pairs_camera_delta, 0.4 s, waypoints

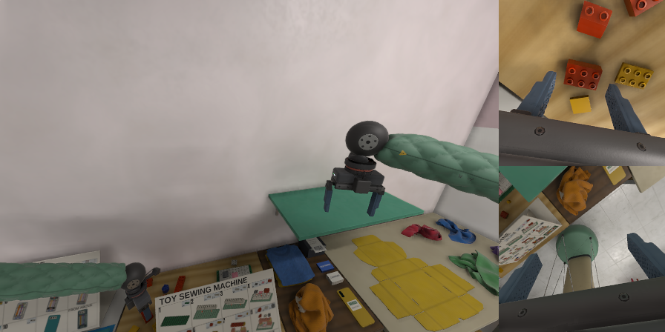R 291 127 489, 0 94 35, 99 6 -16, 110. L -446 614 709, 0 93 36, 78 22 -59, 64. Base. Camera 873, 0 -94 -35

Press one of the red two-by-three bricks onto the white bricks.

R: position x=+0 y=+0 z=+0 rotation rx=+0.0 ry=+0.0 rz=+0.1 | L: position x=+2 y=+1 z=+1 | base forward=+0 left=+0 turn_left=+0.0
